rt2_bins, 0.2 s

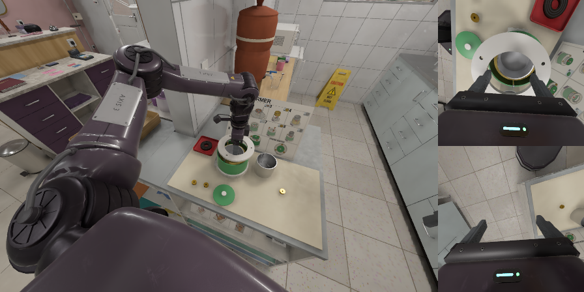R 459 -353 336, 0 0 -100, 0 100 0, 110. L 545 230 186, 0 0 -100, 91 41 -1, 85. Base. Head 34 48. Camera 122 43 690, 55 37 -74, 55 -83 0

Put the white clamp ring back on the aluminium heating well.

0 128 128 128 128 128 128 0 132 137 121 128 128 128 48 128 128 128 128 128
